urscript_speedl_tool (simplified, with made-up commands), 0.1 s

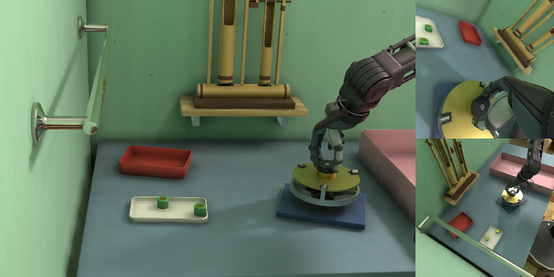R 255 475 1123, 7 99 -13, -47 15 87, 35, tips 13 15 104, 20 63 105, 5 63 105, -8 34 49, -18 34 44. Base. Camera 1373, 1 36 93, 100 -4 0

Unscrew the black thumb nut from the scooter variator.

speedl(in_tool([-0.006, 0.004, 0.007, 0.01, -0.27, -2.12]), a=5)
rq_move(191)
set_thumb([0.000, 0.000, 0.000])
set_index([0.000, 0.000, 0.000])
set_middle([0.000, 0.000, 0.000])
set_ring([0.000, 0.000, 0.000])
set_little([0.000, 0.000, 0.000])
set_base([0.000, 0.000, 0.00])
